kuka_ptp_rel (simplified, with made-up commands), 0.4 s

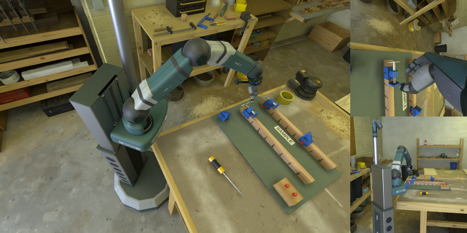R joints -39 40 81 29 -53, 581 405 184, 37 -32 -87, 15 95 -28, 37, tips 15 21 125, 21 72 126, 4 73 125. Torso joints 714. Base. Camera 345 -388 915, -16 56 -81, 94 34 5

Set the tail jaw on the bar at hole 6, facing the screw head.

PTP_REL {A1 -1.71, A2 -4.41, A3 4.93, A4 6.74, A5 -28.97}
GRIP(49.1)
SET_thumb({thumb_x 0.1, thumb_y -7.3, thumb_z -0.1})
SET_index({index_x 0.0, index_y 8.1, index_z 0.0})
SET_middle({middle_x 0.0, middle_y 7.3, middle_z 0.2})
